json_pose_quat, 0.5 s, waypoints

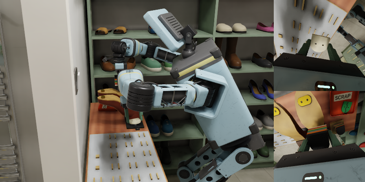R 519 -118 227, 0 0 -100, 25 -97 0, 57. L 376 204 142, -11 7 -99, -90 -44 7, 57. Base. Camera 170 1432 723, 15 -93 -33, -99 -16 0
{"right": {"position": [0.519, -0.118, 0.227], "rotation": [0.001, 0.992, 0.126, -0.002], "gripper": 0.057}, "left": {"position": [0.376, 0.204, 0.142], "rotation": [0.000, -0.846, 0.529, 0.065], "gripper": 0.057}, "base": [0.000, 0.000, 0.000]}

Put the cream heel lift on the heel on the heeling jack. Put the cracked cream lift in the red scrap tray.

{"right": {"position": [0.610, -0.199, 0.205], "rotation": [0.000, 0.995, 0.104, -0.001], "gripper": 0.047}, "left": {"position": [0.383, 0.119, 0.185], "rotation": [-0.003, -0.988, 0.155, 0.029], "gripper": 0.047}}
